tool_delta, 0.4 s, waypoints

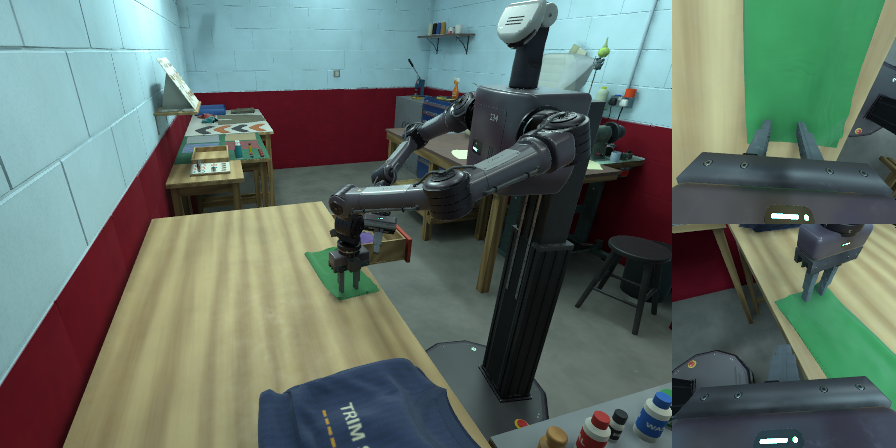R 135 605 1092, -15 67 -73, -99 -12 8, 0. L 38 643 937, 0 100 0, 92 0 39, 36. Base. Camera 1463, 0 42 91, 100 0 0

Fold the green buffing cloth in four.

R500500500 L500500504 B500500500
